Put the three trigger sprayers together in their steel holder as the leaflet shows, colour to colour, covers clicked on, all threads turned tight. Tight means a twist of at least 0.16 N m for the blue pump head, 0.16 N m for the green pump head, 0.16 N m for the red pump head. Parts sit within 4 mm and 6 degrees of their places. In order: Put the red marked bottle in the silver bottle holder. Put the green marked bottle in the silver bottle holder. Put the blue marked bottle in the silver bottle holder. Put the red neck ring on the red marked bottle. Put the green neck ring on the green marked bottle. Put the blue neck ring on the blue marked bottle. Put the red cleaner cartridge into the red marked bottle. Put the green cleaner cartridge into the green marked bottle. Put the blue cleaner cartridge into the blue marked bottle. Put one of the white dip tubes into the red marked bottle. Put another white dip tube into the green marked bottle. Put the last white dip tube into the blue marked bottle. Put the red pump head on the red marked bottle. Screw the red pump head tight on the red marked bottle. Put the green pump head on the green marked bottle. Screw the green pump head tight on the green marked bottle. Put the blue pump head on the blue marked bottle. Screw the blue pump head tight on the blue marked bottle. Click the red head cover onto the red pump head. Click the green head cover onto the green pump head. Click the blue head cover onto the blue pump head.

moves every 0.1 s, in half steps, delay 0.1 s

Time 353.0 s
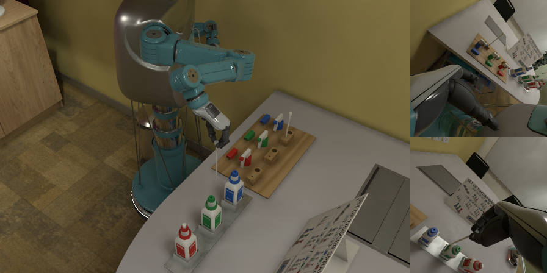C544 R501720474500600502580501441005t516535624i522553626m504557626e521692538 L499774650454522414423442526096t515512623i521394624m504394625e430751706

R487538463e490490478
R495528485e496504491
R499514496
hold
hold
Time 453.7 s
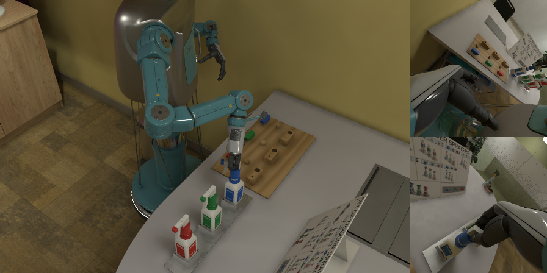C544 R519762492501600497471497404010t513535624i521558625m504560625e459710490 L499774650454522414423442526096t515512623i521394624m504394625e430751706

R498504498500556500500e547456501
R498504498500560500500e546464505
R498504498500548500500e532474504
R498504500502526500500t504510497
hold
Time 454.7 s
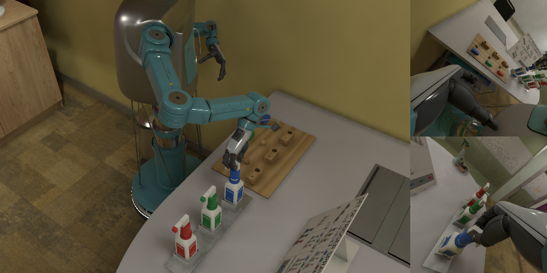C544 R519762491499600496431497428010t514534624i521559625m504560625e471700491 L499774650454522414423442526096t515512623i521394624m504394625e430751706

R498500500502468500500t500498500i500501500m500502500
R498474498504478499500t500498500i500502500m500503500
R498450498506484499500t500498500i500502500m500504500
R498458500506456499500t500496500i500505500m500504500
R500484500502420500500
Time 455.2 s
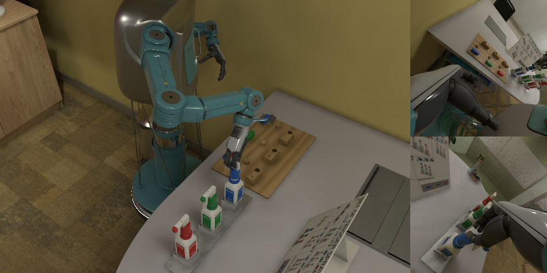C544 R519757491500600499449499414016t514531625i521561626m504563626e466697489 L499774650454522414423442526096t515512623i521394624m504394625e430751706

R500498500500402500500t501498500
R500502502500400500500
R500500502500398500500
R500500502500398500500
R500500502500398500500
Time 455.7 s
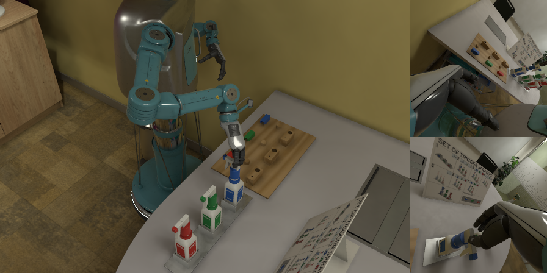C544 R519755492500600500529500404023t515528625i521566626m504566626e445693487 L499774650454522414423442526096t515512623i521394624m504394625e430751706

R500500502502398498500e417478516
R498500502502402498500
R498500502502406498500
R498500500502416498500e480470508
R500498498502428498500
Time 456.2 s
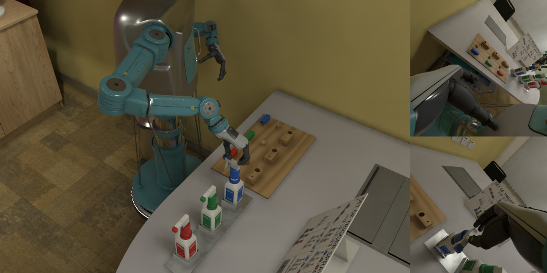C544 R518755493499600499594501465023t515528625i521566626m504566626e427687491 L499774650454522414423442526096t515512623i521394624m504394625e430751706

R500500498500434498500
R500500498500434498500
R500500498500432500500
R500500498500428500500
R500500500500418500500
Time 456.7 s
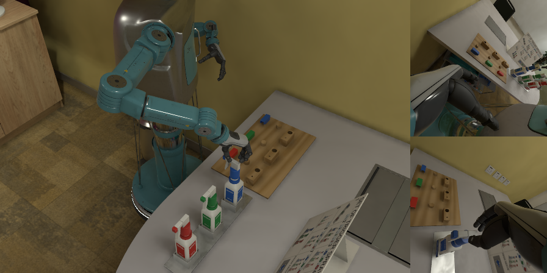C544 R518755492500600500596501527023t515528625i521566626m504566626e428685490 L499774650454522414423442526096t515512623i521394624m504394625e430751706

R500502502500408500500t500503500i500496500m500497500
R500520502502432500500t500507500i500493500m500494500
R500544500i500493500
R500540500500500500500t500506499i500493499m500494499
R500518500498512500500t500501499i500498499m500494499
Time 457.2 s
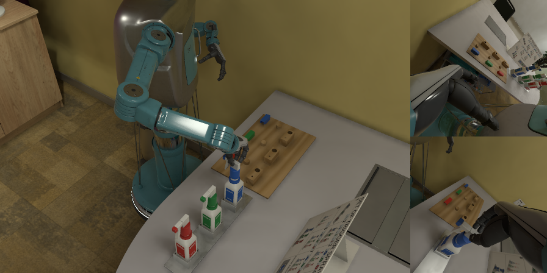C544 R518760492500600501565500576013t515533625i521560626m504561626e440691488 L499774650454522414423442526096t515512623i521394624m504394625e430751706

R500504500498526500500m500497500
R500504500500540500500t501507498i500495499m501499499
R498504500500556500500t502515496i500491497m501498498
R498504500500570502500t502519494i500489496m501495497
R498504498500574500500
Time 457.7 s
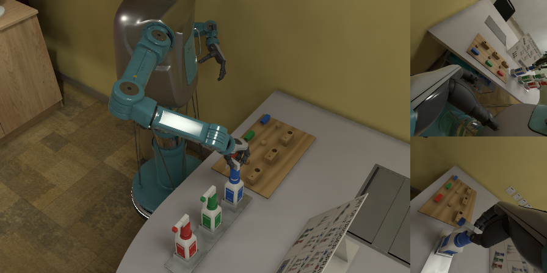C544 R519762492500600500584500555010t514533624i521557625m504560625e435688489 L499774650454522414423442526096t515512623i521394624m504394625e430751706

R500504500500568500500t503517495
R500504502500562500500t504517495
R502504502500558498500
R500504500500560498500e491512502
R500504500502566500500e490530500
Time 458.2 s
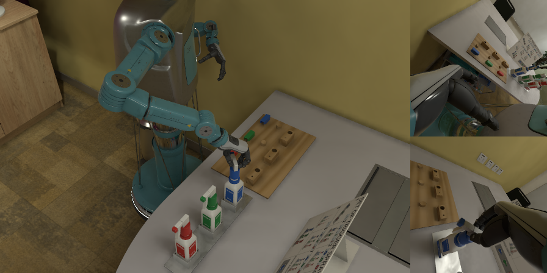C544 R519762492500600500600500498009t514534624i522557625m505560625e430683490 L499774650454522414423442526096t515512623i521394624m504394625e430751706

R500504498500572500500
R500504498500580500500
R502504498500592500500
R502504498498602500500
R500504498498604500500
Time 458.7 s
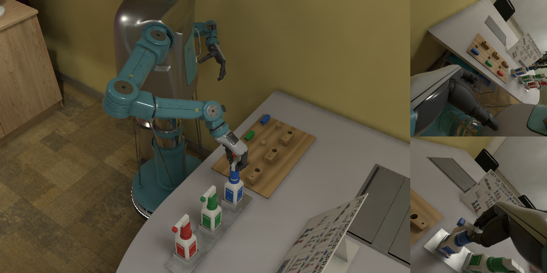C544 R519762492499600501576501435009t514534624i522557625m505560625e433689489 L499774650454522414423442526096t515512623i521394624m504394625e430751706

R500504498498604500500t505517495
R500504498498604500500
R498504498500604500500e595524507
R498504498500604502500
R498504498498604502500
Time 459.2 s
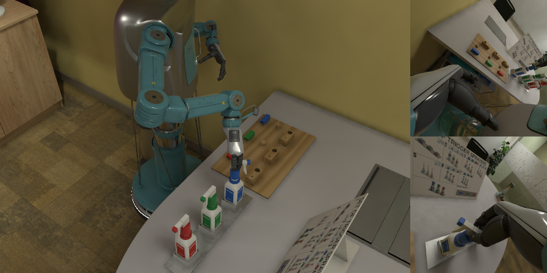C544 R519762491500600501492501400009t515534625i522557625m505560625e456696488 L499774650454522414423442526096t515512623i521394624m504394625e430751706

R498504500498604502500e570516516
R498504500500578502500
R500504500500538500500
hold
R500504500498502500500
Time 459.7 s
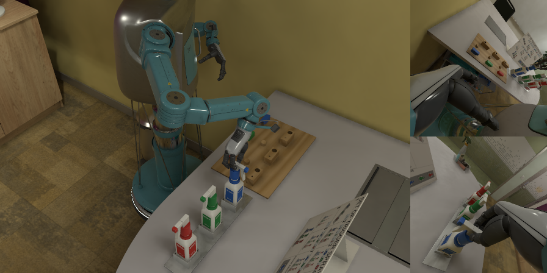C544 R519762491500600501428500430009t515534625i522557625m505560625e470699491 L499774650454522414423442526096t515512623i521394624m504394625e430751706

hold
R500504498t504516494
R500504498500494500500t502508498i499495498m500497499
R500504498500482500500t500499500i500501500m500501500
R500504500500472500500
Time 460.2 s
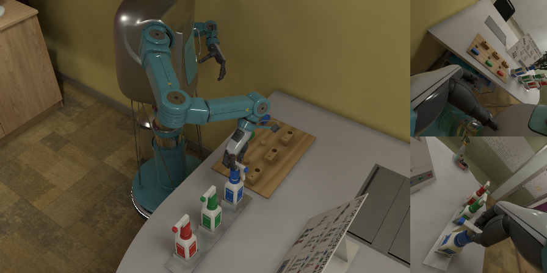C544 R519762491500600500429500430010t515534625i522557625m505560625e470699491 L499774650454522414423442526096t515512623i521394624m504394625e430751706

R500504500498466500500t500499500i500501500m500502500
R500484498498472500500t500498500i500502500m500503500
R500458500t500497500i500503500m500504500
R502456500500472498500t500495500i500506500m500505500
R502478500500434498500t500497500m500503500
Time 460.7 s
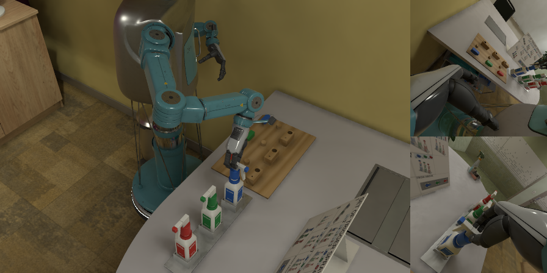C544 R519758491499600500446499416017t515531625i522561625m505563625e466698489 L499774650454522414423442526096t515512623i521394624m504394625e430751706

R500496500500406500500i499503500
R498500502500398500500m499500500
R500500502500398500500
R502500502500398500500
R502500502502398500500e403474507
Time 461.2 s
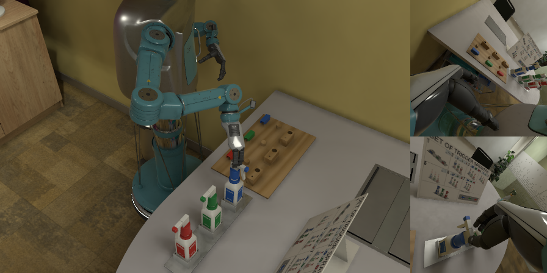C544 R519756491500600500521500402023t515528625i521566626m504566625e448693487 L499774650454522414423442526096t515512623i521394624m504394625e430751706

R500498502502396498500
R498500502502400498500e421482517
R498500502500406498500
R500500500502414498500e469474510
R500500498502424498500
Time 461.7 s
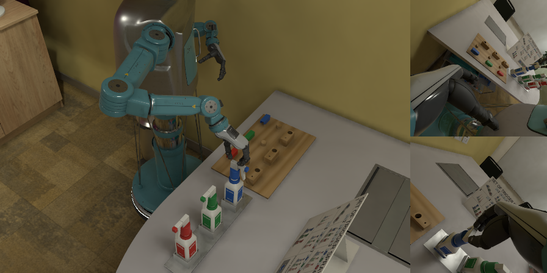C544 R519756492499600499591501458023t515528625i521566625m504566625e427687491 L499774650454522414423442526096t515512623i521394624m504394625e430751706

R500498498502432498500
R501498496500434498500
R500500498500432498500
R500500500500430500500
R500500502500424500500
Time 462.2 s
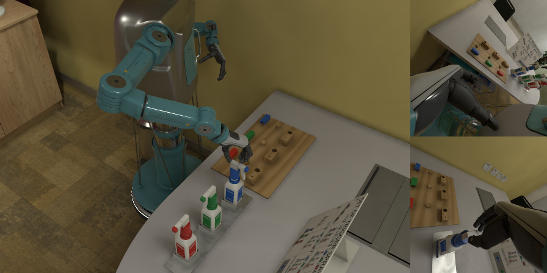C544 R518756492500600500598500522023t515528625i521566625m504566625e428685491 L499774650454522414423442526096t515512623i521394624m504394625e430751706

R500500500500410500500
R500510500500416498500t500506500i500495500m500496500
R500532500500452498500
R498546502t500506500i500494500m500495500
R500528502500506502500t500506499i500494499m500495500
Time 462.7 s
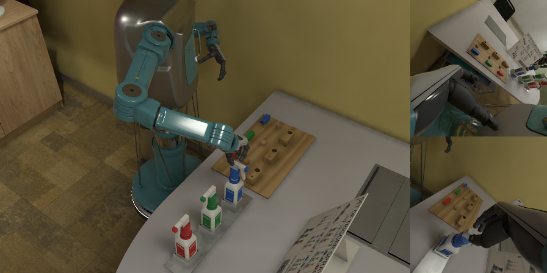C544 R518759492501600500564499576016t515532625i521562626m504563625e439691488 L499774650454522414423442526096t515512623i521394624m504394625e430751706

R500510500500520502500t500506499i500494499m500495500
R500502500500534500500t500502499i500499500m501500500
R500502500500548500500t501508498i500497499m500498499
R500502498500564500500t502515495i499493497m500496497
R500502498500572500500t503518494i499491496m500494497
